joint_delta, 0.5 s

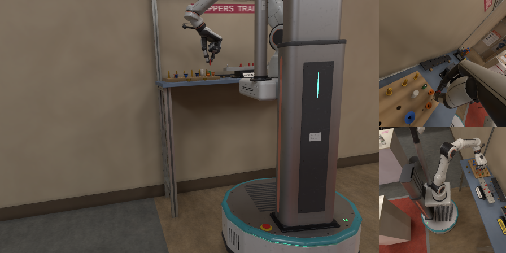R joints -44 19 95 -67 95 88, 542 269 975, 2 -2 -100, 50 -87 3, 0, tips 30 51 178, 30 78 176, 8 57 91, -14 53 83, -30 53 78. Torso joints 456. Base. Camera -1203 552 934, 97 -7 -21, -9 -100 -5

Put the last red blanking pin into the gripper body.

R590371643501427474500t502520493i499484493m500500500r499499501l501500500
